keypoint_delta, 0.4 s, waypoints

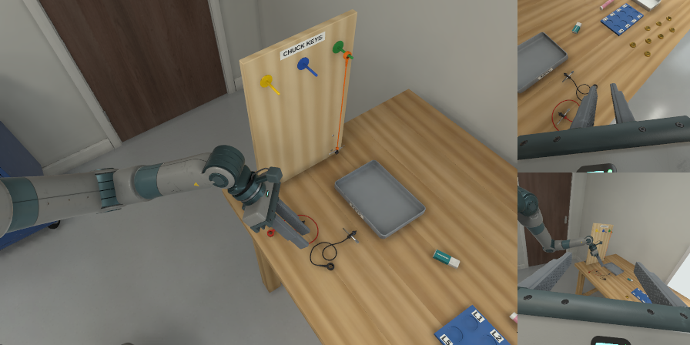R -199 411 -216, 25 15 96, 97 -9 -24, 128. L 25 802 404, 59 77 -25, -16 -19 -97, 28. Camera 1781, -8 80 59, 100 10 0

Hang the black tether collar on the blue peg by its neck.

R500500500500500501500499501 L523610484494523539492505540
